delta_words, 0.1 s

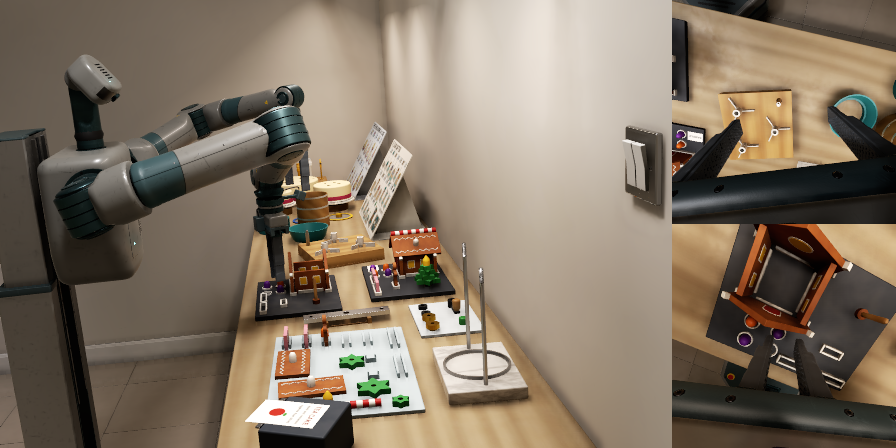R -197 576 1920, 0 100 0, 35 0 -94, 31. L -152 418 2324, 0 100 0, -40 0 92, 128. Base. Camera 643, -2 23 97, 100 8 0

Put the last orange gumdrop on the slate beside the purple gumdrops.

R left 4 up 21 near 52 ccw 6 L right 0 tipaway 0 B500500500
